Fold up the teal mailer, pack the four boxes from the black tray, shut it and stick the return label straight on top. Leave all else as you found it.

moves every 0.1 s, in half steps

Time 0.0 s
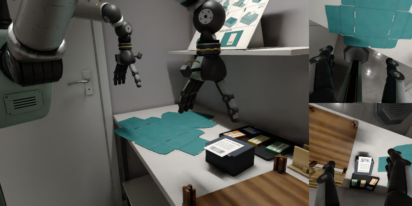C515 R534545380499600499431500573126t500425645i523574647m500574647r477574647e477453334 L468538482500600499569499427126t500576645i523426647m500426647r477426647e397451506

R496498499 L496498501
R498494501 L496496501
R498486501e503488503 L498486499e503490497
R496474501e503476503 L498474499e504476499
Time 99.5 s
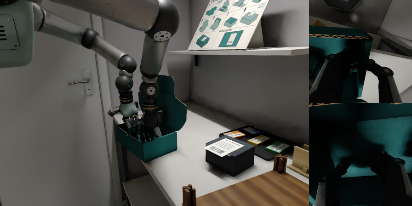C515 R492599445500600501445499583049t500466645i523533647m500533647r477533647e505485385 L467593473499599517444486582004t500511643i523489643m500489644r477490645e425486507

L504512499520496513500e567492451
L502516501510498507500e537496470
L501520504t500481491i500504499m500507498r500512496e518498484
L501524504t500479489m500508498r500510497e513500488
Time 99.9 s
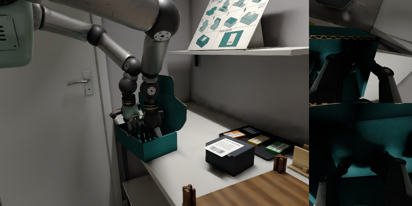C515 R493599444499600501445499583047t500468645i523536647m500533647r477533647e505485384 L467594473494597525444475579005t500512644i523490643m500490644r477490645e434483501

Rt500493502i500497500 L501526504e511504488
Rt500492502 L501526502e504512493
Ri500496500 L501522502e501512496
Rt500491502i500495500 L501512504
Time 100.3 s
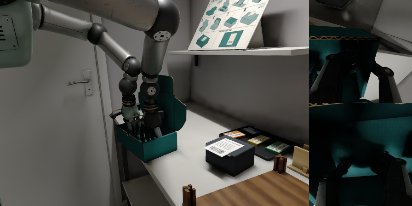C515 R493599444499600501445499583047t500468644i523536647m500533647r477533647e506485384 L467594473494596526444475579004t500512644i523490643m500490644r477491644e435482500

Ri500495500 L501508504
Ri500495500
Rt500491503
hold
Ri500495500
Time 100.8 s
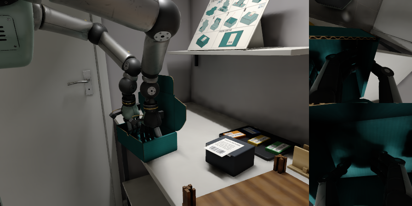C515 R493599445499600501445499584048t500467644i523533647m500533647r477533647e506485384 L467594473494597525444475579005t500512644i523489643m500490644r477490645e435482501

R496514493 L502508501
R493486490t500490502 L502504501
R493448492503496503500t500489502i500498500 L503500510
R506412498t500499500i500502500 L505500517500496500500
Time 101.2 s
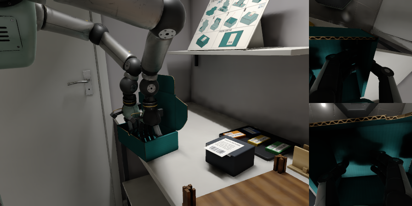C515 R492594444499600502444498583055t500460647i523530647m500533647r477533647e508482382 L468593474493597525445475580005t500512644i523489643m500490645r477490645e435481501

R511402495t500504499i500503500e525436480 L510500533500494500500
R515402487t500506498e526434474 L518500553502492499500
R513428486i500502500e517454480 L527500571502490501500
R505468490 L534500580501490502500
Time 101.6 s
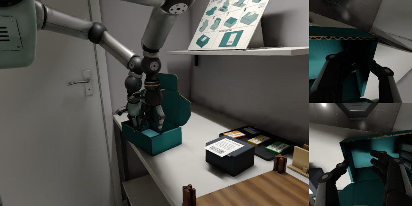C515 R495574442498600503444497583051t500464645i523532647m500533647r477533647e514469376 L472593485492596525440475576005t500512644i523489644m500490645r477490645e433480503

L536500579500490500500
R499502498500500500500 L531500572500490500500
R498500499 L523500558502492499500
L516500539502494499500
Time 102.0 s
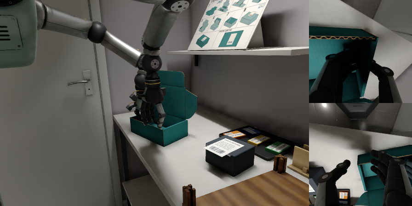C515 R496574442498600503444497583050t500465645i523533647m500533647r477533647e514469376 L479593501491597524435476572005t500512644i523489644m500490645r477490645e432479504

L508500521
hold
hold
hold
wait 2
